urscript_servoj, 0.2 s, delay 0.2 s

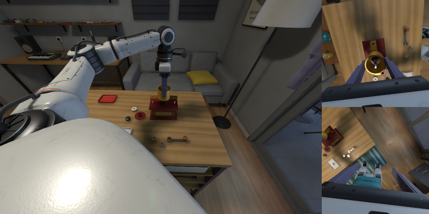R joints 153 10 -116 76 -28 99 -124, 370 -40 435, 0 0 -100, 0 -100 0, 128. L joints 99 64 -88 86 93 -100 -21, 481 416 176, 0 0 -100, -70 -72 0, 69. Torso joints 392. Base. Head 47 42. Camera 127 61 508, 51 54 -67, 73 -68 0
servoj([2.6771, 0.1713, -2.0294, 1.3209, -0.4947, 1.7301, -2.1726]) # right
rq_move(0) # right
servoj([1.7271, 1.1181, -1.5393, 1.5091, 1.6286, -1.7475, -0.3739]) # left
rq_move(117) # left
set_torso([0.392])
set_base([0.000, 0.000, 0.0000])
set_head([0.8210, 0.7323])

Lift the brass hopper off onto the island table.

servoj([2.6784, 0.1720, -2.0289, 1.3206, -0.4942, 1.7313, -2.1727]) # right
servoj([1.8530, 1.0730, -1.5285, 1.4418, 1.6688, -1.8770, -0.3845]) # left
rq_move(137) # left
set_base([0.000, 0.000, 0.0002])
